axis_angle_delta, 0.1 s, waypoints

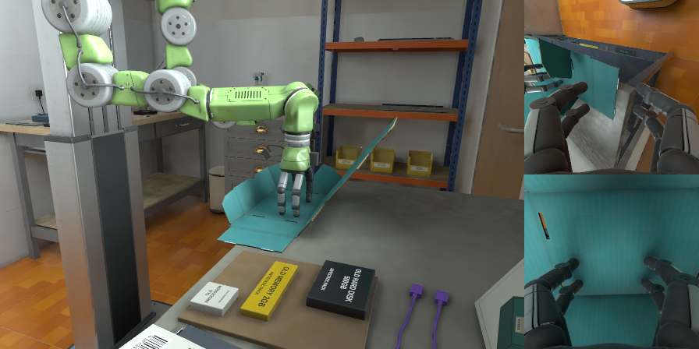R 556 -31 867, 1 1 -100, 0 100 1, 91, tips 18 -53 146, 18 53 147, -18 53 147, -18 -53 147. L 486 286 904, 16 -59 -79, -5 80 -60, 67, tips 19 42 146, 18 -41 146, -18 -42 146, -18 42 147. Base. Camera 806 -889 1189, -36 89 -27, 93 37 1

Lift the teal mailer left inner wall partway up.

right position: -0.5 -0.2 -1.3; rotation: -0.43 0.90 0.10 1.1; gripper: 9.7; thumb: 0.0 0.1 0.0; index: 0.0 0.6 0.0; middle: 0.0 0.1 -0.1; ring: 0.0 -0.6 0.1
left position: -2.1 2.1 -0.1; rotation: -0.95 0.20 0.26 9.7; gripper: 6.3; thumb: 0.0 -0.3 0.0; index: 0.0 0.3 0.0; middle: 0.0 0.3 0.0; ring: 0.0 -0.3 0.0
base: 0.0 0.0 0.0
